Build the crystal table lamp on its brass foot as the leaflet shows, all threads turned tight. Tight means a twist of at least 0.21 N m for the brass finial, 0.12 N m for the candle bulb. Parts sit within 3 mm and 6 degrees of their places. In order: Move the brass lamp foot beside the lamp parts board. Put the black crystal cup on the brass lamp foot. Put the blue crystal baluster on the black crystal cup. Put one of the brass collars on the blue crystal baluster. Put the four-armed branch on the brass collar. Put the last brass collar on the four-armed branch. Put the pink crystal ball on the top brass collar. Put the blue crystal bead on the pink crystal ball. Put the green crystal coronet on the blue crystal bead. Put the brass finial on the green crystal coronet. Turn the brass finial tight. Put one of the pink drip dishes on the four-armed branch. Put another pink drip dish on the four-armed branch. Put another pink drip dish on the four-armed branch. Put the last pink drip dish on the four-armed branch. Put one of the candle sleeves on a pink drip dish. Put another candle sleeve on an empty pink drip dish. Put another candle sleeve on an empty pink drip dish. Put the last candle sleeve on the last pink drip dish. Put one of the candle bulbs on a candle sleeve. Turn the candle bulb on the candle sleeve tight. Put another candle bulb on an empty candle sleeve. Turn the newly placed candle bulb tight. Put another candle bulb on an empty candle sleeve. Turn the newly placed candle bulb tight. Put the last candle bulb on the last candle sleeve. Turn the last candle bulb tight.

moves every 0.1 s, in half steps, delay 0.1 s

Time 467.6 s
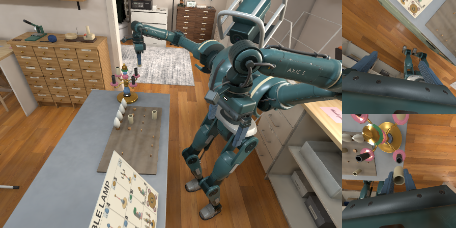C538 R455631548501600500473500596025e517600582 L542593352499600500460499592110e617551353

hold
R500500500
hold
hold
R494504499
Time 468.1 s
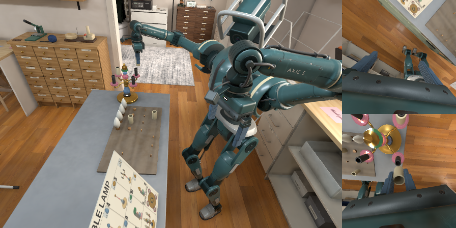C538 R454631548500600500471500596025e517600582 L542593352499600500460499592110e617551353

R487508497
R483514496
R482518494
R488520495
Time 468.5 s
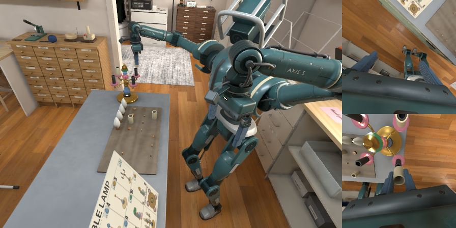C538 R451634548500600500471500596025e515601580 L542593352499600500460499592110e617551353

R494518499
R498516501
R500512500
hold
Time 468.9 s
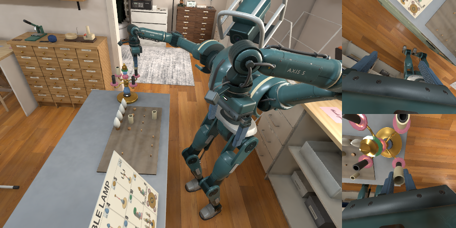C538 R450637547500600500471500596025e515601580 L542593352499600500460499592110e617551353

R500502500
hold
hold
R500506500
R500516500
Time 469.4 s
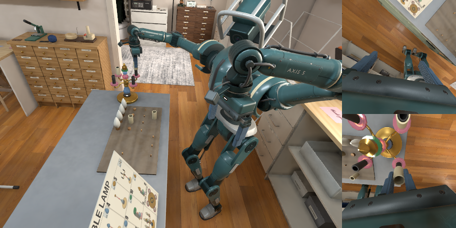C538 R450638547500600500471500596025e515601581 L542593352499600500460499592110e617551353

R500530500
R500540500
R500538500
R500530500
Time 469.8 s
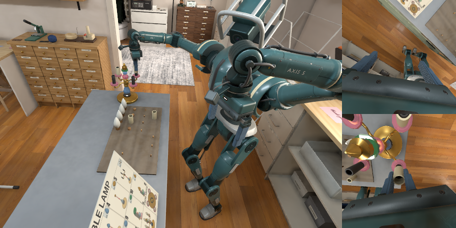C538 R450645547500600500471500596025e516602581 L542593352499600500460499592110e617551353

R500522500
R500516500
hold
R500502500
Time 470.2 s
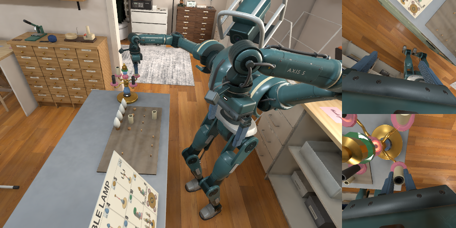C538 R450648547500600500471500596025e516602581 L542593352499600500460499592110e617551353

hold
hold
R500502500500500500512
hold
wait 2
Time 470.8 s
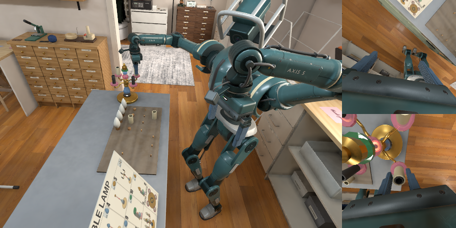C538 R450649547500600500471500596037e516602581 L542593352499600500460499592110e617551353

R500496500
R500488500
R500472500
R500454497
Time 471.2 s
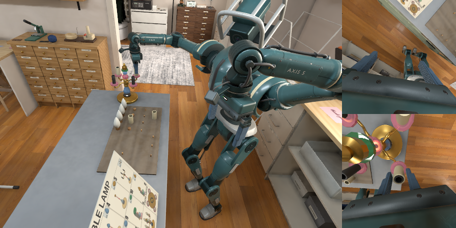C538 R450646547500600500471500596037e516602581 L542593352499600500460499592110e617551353

R502446483500504500500e487488490 Le501500502
R501448457500510500500
R501458429500518500500
R501472408499526498500
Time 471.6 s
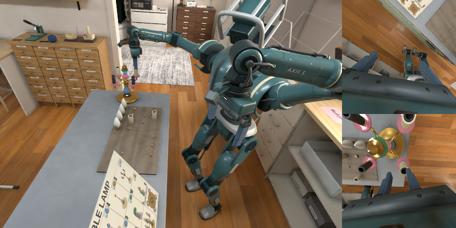C538 R450636539499600500478500598037e511600578 L542593352499600500460500592110e617551353

R501484395499532498500
R502490392502532499500
R502500389500532500500
R503514391500530500500
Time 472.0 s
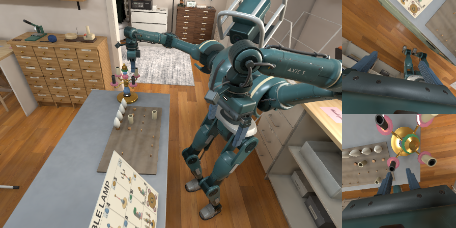C538 R450633516500600500501500600037e500600568 L542593352499600500460500592110e617551353

R502532399500528500503
R502550405500528500500
R500564412499526498500
R499572415497524500500
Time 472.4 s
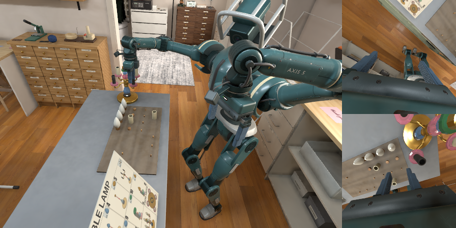C538 R451643496500600501521499598040e492604556 L542593352499600500460500592110e617551353

R500574419498524501500
R503576422500522500500
R501576423500520500500e479524447
R500576428498522501500
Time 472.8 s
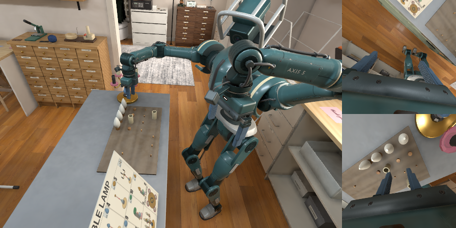C538 R451659479501600500537499593040e487610545 L542593352499600500460500592110e617551353

R499566439498520501500
R502556452500514500500
R500540466500508500500
R502528477
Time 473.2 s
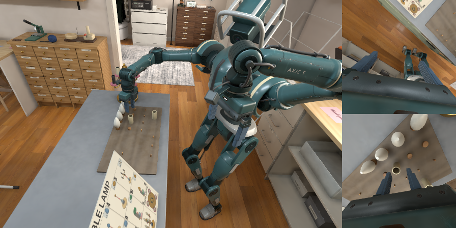C538 R451671469501600501547499588040e485615536 L542593352499600500460499592110e617551353

R500514487498502501500
hold
hold
hold
R500506500
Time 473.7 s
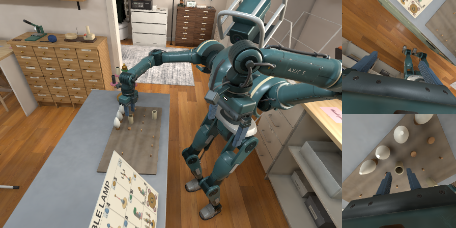C538 R451673467500600500548500588040e485615534 L542593352499600500460499592110e617551353

R500516500
R500532500
R500540500
R500542500
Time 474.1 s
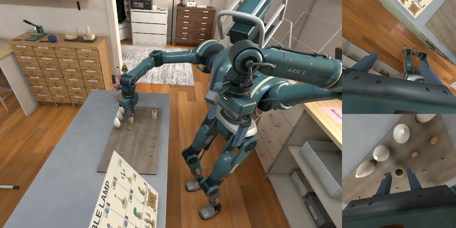C538 R451679467500600500547500588040e485618534 L542593352499600500460499592110e617551353

R500538500
R500528500
R500518500
R500510500
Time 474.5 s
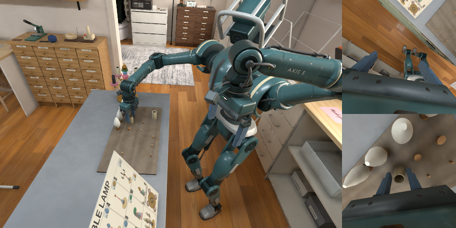C538 R451685467500600500547500588040e485620533 L542593352499600500460499592110e617551353

hold
hold
R498498501500500500460
hold
hold
